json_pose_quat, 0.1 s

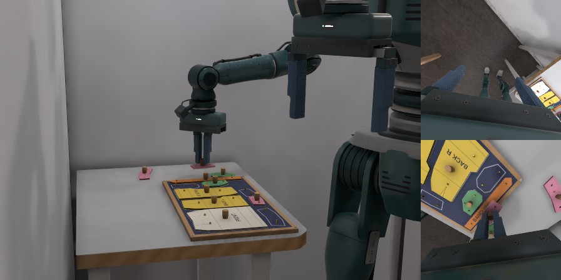R 153 -495 67, 0 -1 -100, 41 -91 1, 12. L 517 169 307, 0 0 -100, 0 -100 0, 110. Base. Camera 1091 579 423, -65 -73 -21, -74 67 0
{"right": {"position": [0.153, -0.495, 0.067], "rotation": [0.004, 0.978, 0.209, 0.000], "gripper": 0.012}, "left": {"position": [0.517, 0.169, 0.307], "rotation": [0.000, 1.000, 0.001, 0.001], "gripper": 0.110}, "base": [0.000, 0.000, 0.000]}

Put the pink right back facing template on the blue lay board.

{"right": {"position": [0.150, -0.453, 0.066], "rotation": [0.004, 0.920, 0.391, 0.001], "gripper": 0.000}}
